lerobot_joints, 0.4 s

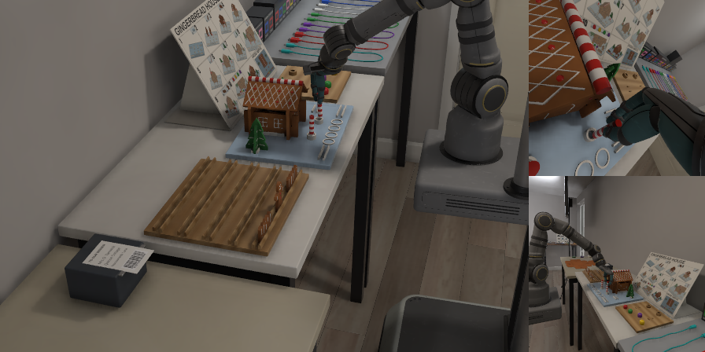R joints -41 6 -37 121 -43 46 93, 450 -55 925, -1 -1 -100, 50 -86 0, 5, tips 13 29 105, 18 46 106, 4 47 105. Torso joints 487. Base. Camera 104 1679 1734, 24 -83 -51, -96 -26 -2
{"j1.pos": -41.0, "j2.pos": 6.0, "j3.pos": -36.9, "j4.pos": 120.8, "j5.pos": -43.3, "j6.pos": 46.1, "j7.pos": 92.9, "grip.pos": 6, "thumb_x.pos": 13.3, "thumb_y.pos": 28.8, "thumb_z.pos": 104.7, "index_x.pos": 17.8, "index_y.pos": 46.2, "index_z.pos": 106.0, "middle_x.pos": 3.8, "middle_y.pos": 46.5, "middle_z.pos": 105.4, "t1.pos": 486.9, "forward.pos": 0.0, "left.pos": 0.0, "turn_left.pos": 0.0}

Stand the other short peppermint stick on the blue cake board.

{"j1.pos": -41.6, "j2.pos": 5.4, "j3.pos": -37.1, "j4.pos": 122.6, "j5.pos": -46.3, "j6.pos": 44.5, "j7.pos": 96.8, "grip.pos": 0, "thumb_x.pos": 14.4, "thumb_y.pos": 34.1, "thumb_z.pos": 103.4, "index_x.pos": 17.4, "index_y.pos": 41.9, "index_z.pos": 104.6, "middle_x.pos": 4.0, "middle_y.pos": 45.2, "middle_z.pos": 104.8, "t1.pos": 486.9, "forward.pos": 0.0, "left.pos": 0.0, "turn_left.pos": 0.0}
